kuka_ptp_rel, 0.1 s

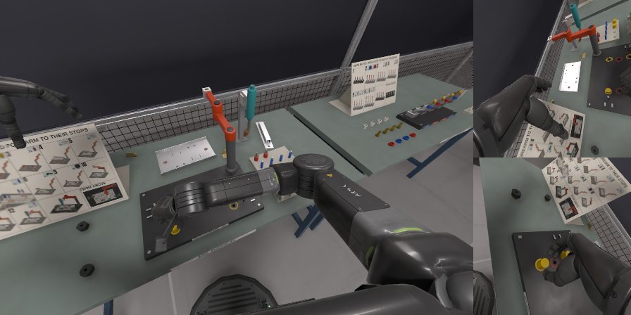R joints 64 7 -92 105 39 -63 43, 321 158 66, 0 0 -100, 49 87 0, 33, tips 15 23 124, 24 70 126, 7 71 125, -10 40 65, -22 40 58. L joints 83 70 -50 97 97 -87 -7, 451 363 371, 0 0 -100, -82 57 0, 96, tips 15 12 123, 21 -106 124, 4 -106 125, -13 -107 122, -28 -104 102. Torso joints 372. Base. Head -9 47. Camera 72 -9 614, 67 -11 -73, -15 -99 0

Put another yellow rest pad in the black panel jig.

R: PTP_REL {A1 0.82, A2 2.91, A3 0.84, A4 1.24, A5 1.92, A6 0.74, A7 -1.84}
R: GRIP(33.2)
R: SET_little({little_x -0.7, little_y 0.1, little_z 1.1})
